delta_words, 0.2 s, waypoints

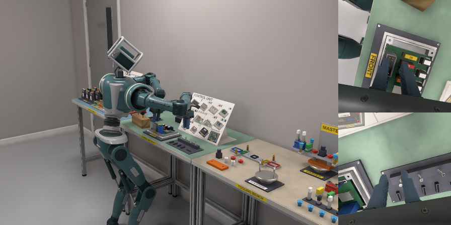R 115 777 2308, 0 100 1, 55 0 -83, 25. L -97 774 2449, -16 97 19, 76 0 65, 21. Base. Camera 880, 0 28 96, 100 0 0

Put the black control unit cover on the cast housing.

R away 1 tipaway 0 L right 13 up 7 away 47 tipnear 1 ccw 18 tipright 2 B500500500
